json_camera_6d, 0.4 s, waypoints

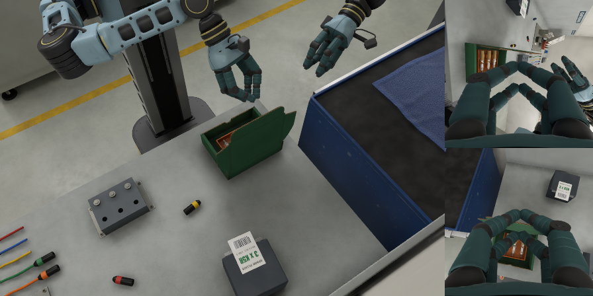R 58 -119 795, 49 79 37, -73 60 -32, 0, tips 19 -4 131, 19 8 131, -19 6 131, -19 -6 131. L 226 -200 886, -58 81 9, -35 -15 -92, 0, tips 19 5 130, 19 -8 131, -19 -6 131, -19 6 131. Base. Camera 935, -5 -51 -86
{"right": {"position": [0.058, -0.119, 0.795], "rotation": [0.477, 0.119, -0.871, -0.732, 0.602, -0.319], "gripper": 0.000, "thumb": [0.019, -0.004, 0.131], "index": [0.019, 0.008, 0.131], "middle": [-0.019, 0.006, 0.131], "ring": [-0.019, -0.006, 0.131]}, "left": {"position": [0.226, -0.200, 0.886], "rotation": [0.731, 0.571, -0.373, -0.355, -0.148, -0.923], "gripper": 0.000, "thumb": [0.019, 0.005, 0.130], "index": [0.019, -0.008, 0.131], "middle": [-0.019, -0.006, 0.131], "ring": [-0.019, 0.006, 0.131]}, "base": [0.000, 0.000, 0.000]}

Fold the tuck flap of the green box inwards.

{"right": {"position": [0.059, -0.112, 0.805], "rotation": [0.477, 0.119, -0.871, -0.732, 0.602, -0.319], "gripper": 0.000, "thumb": [0.019, -0.002, 0.130], "index": [0.019, 0.004, 0.129], "middle": [-0.019, 0.001, 0.128], "ring": [-0.019, -0.001, 0.128]}, "left": {"position": [0.226, -0.194, 0.896], "rotation": [0.727, 0.570, -0.383, -0.367, -0.150, -0.918], "gripper": 0.000, "thumb": [0.019, 0.002, 0.129], "index": [0.019, -0.004, 0.129], "middle": [-0.019, -0.003, 0.129], "ring": [-0.019, 0.003, 0.129]}, "base": [0.000, 0.000, 0.000]}
